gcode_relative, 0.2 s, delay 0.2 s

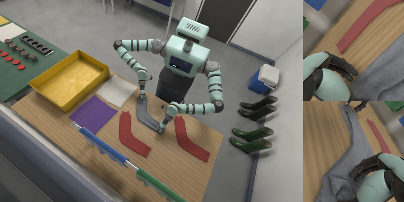R 425 -172 834, 0 0 -100, 88 47 0, 46, tips 12 10 105, 18 68 105, 3 69 105. L 607 88 835, 0 0 -100, -100 7 0, 45, tips 12 -11 105, 18 -68 106, 3 -68 106. Base. Camera 1019 109 1832, -50 -16 -85, -46 88 10

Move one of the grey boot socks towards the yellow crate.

T1 G91 G1 X-0.1 Y-0.2 Z3.7 A0.0 B0.0 C0.0 S46.0
T2 G91 G1 X-0.7 Y4.3 Z13.0 A0.0 B0.0 C-1.2 S45.6
